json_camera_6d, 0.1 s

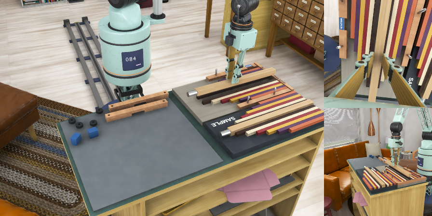R 321 -142 1517, -2 80 60, 44 55 -71, 27. Camera 927, 0 -79 -61
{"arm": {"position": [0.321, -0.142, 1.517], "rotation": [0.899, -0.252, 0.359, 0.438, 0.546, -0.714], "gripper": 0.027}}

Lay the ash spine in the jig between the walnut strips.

{"arm": {"position": [0.323, -0.132, 1.528], "rotation": [0.899, -0.267, 0.347, 0.438, 0.552, -0.709], "gripper": 0.018}}
